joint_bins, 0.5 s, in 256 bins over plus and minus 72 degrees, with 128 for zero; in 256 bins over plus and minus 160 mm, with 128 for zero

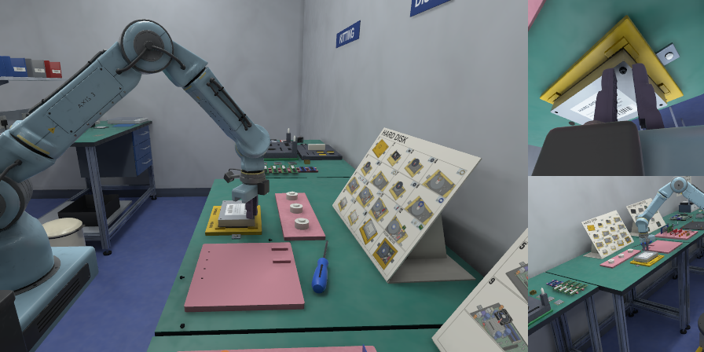R joints 64 43 0 96 -13 47 42, 298 -492 876, 0 -1 -100, -88 48 0, 16. Torso joints 505. Base. Camera -508 -496 1219, 96 -3 -29, -3 -100 0

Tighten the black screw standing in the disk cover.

146 129 156 131 98 129 42 57 129 128 128 128
